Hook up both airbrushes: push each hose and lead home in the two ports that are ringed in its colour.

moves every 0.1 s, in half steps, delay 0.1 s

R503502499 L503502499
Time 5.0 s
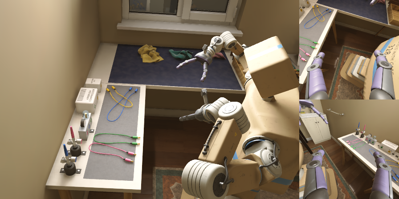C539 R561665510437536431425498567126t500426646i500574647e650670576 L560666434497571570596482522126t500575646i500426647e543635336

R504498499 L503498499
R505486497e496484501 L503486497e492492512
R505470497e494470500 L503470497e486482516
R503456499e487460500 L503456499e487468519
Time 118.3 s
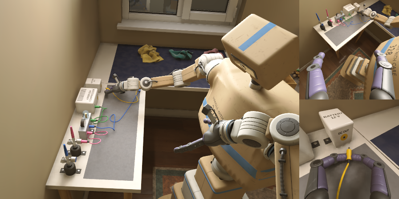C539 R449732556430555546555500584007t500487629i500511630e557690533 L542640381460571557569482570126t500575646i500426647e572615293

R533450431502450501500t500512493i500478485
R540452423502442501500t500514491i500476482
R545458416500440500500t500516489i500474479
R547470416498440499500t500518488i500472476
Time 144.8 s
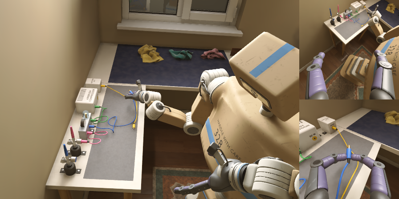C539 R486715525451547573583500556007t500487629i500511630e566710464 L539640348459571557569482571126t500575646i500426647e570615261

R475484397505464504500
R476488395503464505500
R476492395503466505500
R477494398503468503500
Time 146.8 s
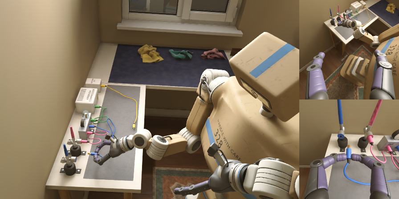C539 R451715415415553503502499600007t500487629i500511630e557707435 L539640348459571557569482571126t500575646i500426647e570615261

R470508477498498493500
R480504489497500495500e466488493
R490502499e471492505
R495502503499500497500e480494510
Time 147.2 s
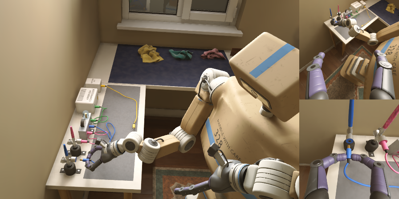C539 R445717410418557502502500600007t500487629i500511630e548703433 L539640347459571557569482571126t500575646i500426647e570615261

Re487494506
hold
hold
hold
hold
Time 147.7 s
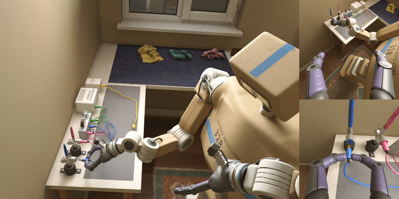C539 R445717410418557501502500600007t500487629i500511630e546703434 L539640348459571557569482571126t500575646i500426647e570615261

hold
hold
R501504504
hold
hold
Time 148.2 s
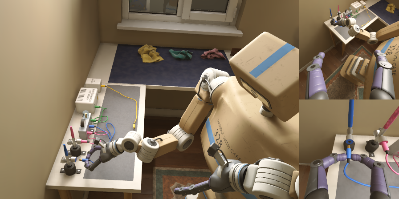C539 R444717410418557501502500600007t500487629i500511630e546703434 L539640348459571557569482571126t500575646i500426647e570615261

R501502503
hold
hold
hold
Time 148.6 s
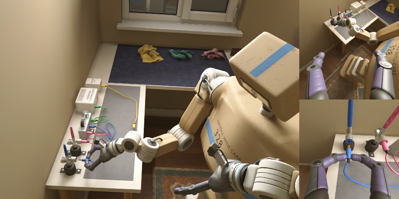C539 R444717410418557501502500600007t500487629i500511630e546703435 L539640348459571557569482571126t500575646i500426647e570615261

hold
R491500501500502500500t500520485i500469471
R482500503500504500500t500522483i500467467
R482502503t500524482i500465466
R487502502i500465465
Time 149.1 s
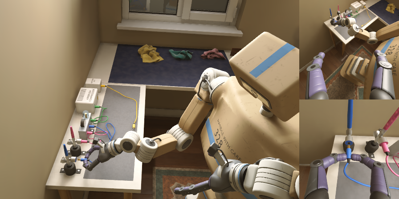C539 R443717410418557503503500600007t500487629i500511630e545702434 L539640348459571557569482571126t500575646i500426647e570615261

R489500501
R489500503
R489500503
R486500504
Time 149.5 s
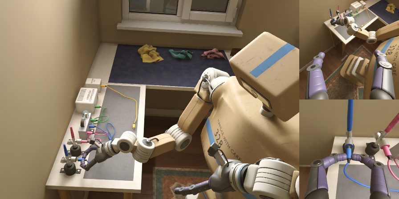C539 R440717410418558503503500600007t500487630i500511630e543701433 L539640348459571557569482571126t500575646i500426647e570615261

R486500504
R486500504
hold
hold
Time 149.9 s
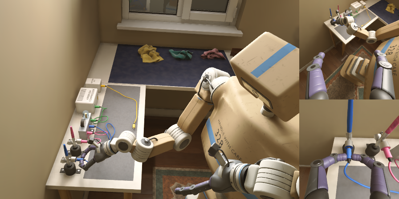C539 R439717410418558503503500600007t500487629i500511630e542701433 L540640348459571557569482571126t500575646i500426647e570615261

hold
R486500504t500524480i500464466
R482500503
R480500504
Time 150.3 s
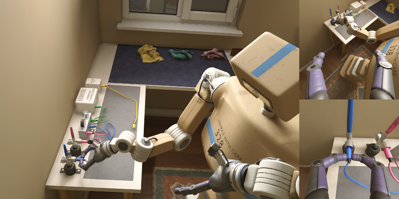C539 R438717410418558503503500600007t500487629i500511630e542701433 L539640348459571557569482571126t500575646i500426647e570615261

R484500503
hold
R484500503
hold
hold
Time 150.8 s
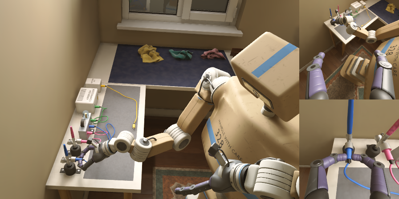C539 R438717410418558503503500600007t500488629i500512630e541700432 L540640348459571557569482571126t500575646i500426647e570615261

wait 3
R492502504
R499502504t500519487i500470477
Rt500507496i500488494
R499504504t500499500i500500501
Rt500497500i500503500
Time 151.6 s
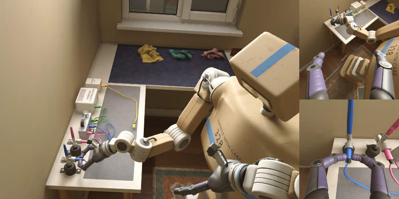C539 R438717410418557503504500600007t500487629i500511631e542701432 L539640348459571557569482571126t500575646i500426647e570615261

Rt500495500i500505500
R499502502t500494501i500507500
Rt500494501i500506500
R504500501t500498501i500503500
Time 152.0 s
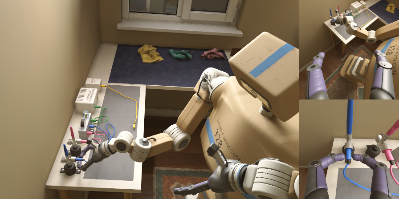C539 R437717411418557503503500600018t500482630i500516631e542701432 L539640348459571557569482571126t500575646i500426647e570615261

Rt500501500
hold
hold
Re482498522
Re465496554
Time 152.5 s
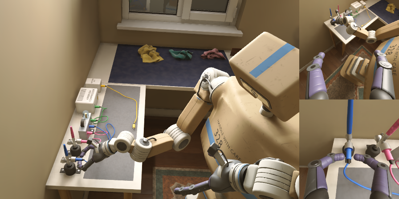C539 R438717410418557503503500600020t500481630i500518631e542701432 L539640348459571557569482571126t500575646i500426647e570615261

R499500502e455492572
Re455484574
R501502503e455478572
Re458474568
